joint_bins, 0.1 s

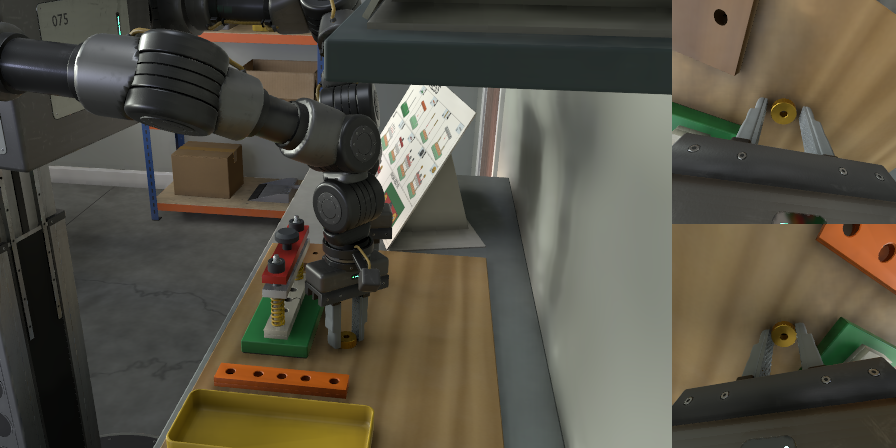R joints 91 5 -121 67 -62 13 14, 599 -112 27, -1 0 -100, -63 -78 0, 29. L joints 95 2 -126 80 -55 11 101, 554 78 25, 0 0 -100, 93 38 0, 42. Torso joints 795. Base. Camera 873 -951 588, -30 87 -40, 94 33 1

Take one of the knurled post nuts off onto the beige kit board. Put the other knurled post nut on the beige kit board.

128 128 128 128 128 128 128 104 128 128 128 128 128 128 128 97 128 128 128 128
